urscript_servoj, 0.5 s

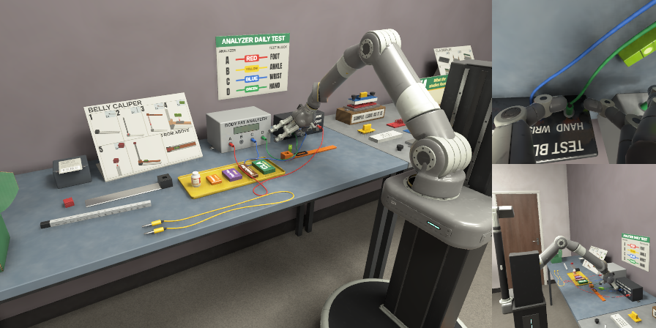R joints 95 42 -5 87 26 29 -132, 7 -749 33, 12 -50 -86, 99 3 12, 27, tips 0 -24 158, 30 125 156, 0 26 160, -30 125 157. Torso joints 664. Base. Camera 933 466 604, -43 -79 -43, -88 48 -1
servoj([1.6527, 0.7376, -0.0828, 1.5238, 0.4555, 0.5059, -2.3046])
rq_move(210)
set_thumb([0.000, -0.024, 0.158])
set_index([0.030, 0.125, 0.156])
set_middle([0.000, 0.026, 0.160])
set_ring([-0.030, 0.125, 0.157])
set_torso([0.664])
set_base([0.000, 0.000, 0.0000])

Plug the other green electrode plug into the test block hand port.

servoj([1.6651, 0.7100, -0.0784, 1.5480, 0.4538, 0.5094, -2.3157])
rq_move(198)
set_thumb([0.000, -0.034, 0.159])
set_middle([0.000, 0.024, 0.160])
set_base([0.000, 0.000, 0.0003])
